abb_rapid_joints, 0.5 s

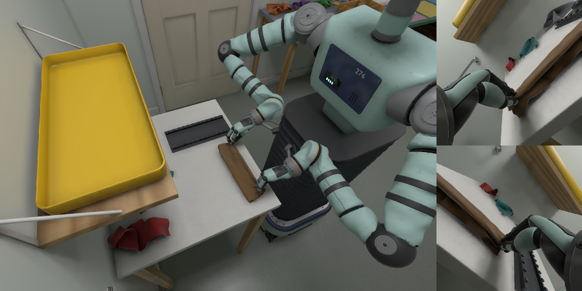R joints 58 45 -95 132 26 -121 149, 400 -107 34, 42 0 -91, 91 0 42, 0, tips 12 33 106, 18 42 105, 4 42 105. L joints 49 43 -85 131 21 -119 137, 399 100 34, 42 1 -91, -91 0 -42, 0, tips 13 -32 105, 19 -42 105, 3 -38 105. Torso joints 228. Base. Camera 676 337 709, -26 -53 -80, -91 40 3
T_ROB_R: MoveAbsJ [58.4,45.3,-94.7,131.5,26.4,-121.3,148.6], vmax, fine, tool0;
T_ROB_R: g_MoveTo 0.0;
T_ROB_R: Set_thumb [12.2,33.5,105.6];
T_ROB_R: Set_index [17.6,42.2,105.5];
T_ROB_R: Set_middle [3.8,41.8,105.4];
T_ROB_L: MoveAbsJ [48.9,43.5,-85.0,130.8,21.1,-119.2,137.2], vmax, fine, tool0;
T_ROB_L: g_MoveTo 0.0;
T_ROB_L: Set_thumb [12.7,-32.2,105.4];
T_ROB_L: Set_index [18.5,-42.1,105.5];
T_ROB_L: Set_middle [2.7,-38.3,104.8];
Set_torso [227.7];
Set_base [0.0,0.0,0.0];

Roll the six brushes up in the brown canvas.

T_ROB_R: MoveAbsJ [58.3,45.4,-94.7,132.6,29.0,-121.6,148.8], vmax, fine, tool0;
T_ROB_R: g_MoveTo 0.5;
T_ROB_R: Set_thumb [14.7,54.2,97.6];
T_ROB_R: Set_index [16.4,29.8,100.6];
T_ROB_R: Set_middle [3.5,36.5,102.9];
T_ROB_L: MoveAbsJ [47.8,43.8,-84.2,132.0,23.3,-119.3,136.7], vmax, fine, tool0;
T_ROB_L: Set_thumb [14.1,-52.9,97.3];
T_ROB_L: Set_index [16.0,-28.0,99.8];
T_ROB_L: Set_middle [3.8,-33.7,102.3];
Set_base [-0.1,0.0,0.0];
